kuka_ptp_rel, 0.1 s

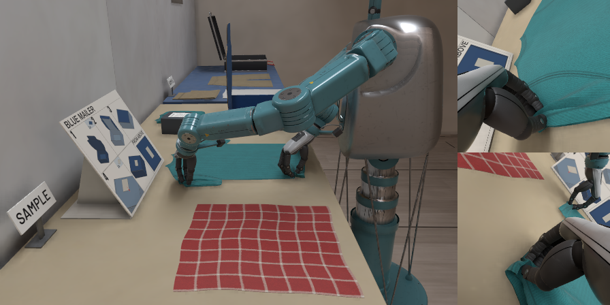R joints 57 -21 -101 87 17 -83 76, 272 235 13, 0 0 -100, 81 58 0, 3, tips 16 40 122, 21 57 123, 4 60 123. L joints 61 50 -60 57 101 -52 -55, 582 383 14, 0 0 -100, -71 70 0, 7, tips 16 -37 122, 21 -57 124, 4 -60 124. Torso joints 295. Base. Camera 103 1397 503, 30 -89 -34, -95 -31 -2

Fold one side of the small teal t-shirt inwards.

R: PTP_REL {A1 0.01, A2 -0.08, A3 0.06, A4 -0.34, A5 0.06, A6 0.23, A7 -0.13}
R: GRIP(0.4)
R: SET_thumb({thumb_x 0.3, thumb_y 2.3, thumb_z -1.4})
R: SET_index({index_x 0.0, index_y -2.6, index_z -1.4})
R: SET_middle({middle_x 0.0, middle_y -0.9, middle_z -0.2})
L: PTP_REL {A1 0.25, A2 -0.31, A3 -0.20, A4 -0.34, A5 -0.29, A6 -0.10, A7 0.23}
L: GRIP(0.0)
L: SET_thumb({thumb_x 0.1, thumb_y -2.0, thumb_z -0.7})
L: SET_index({index_x 0.0, index_y 1.0, index_z -0.3})
L: SET_middle({middle_x 0.0, middle_y 0.9, middle_z -0.2})
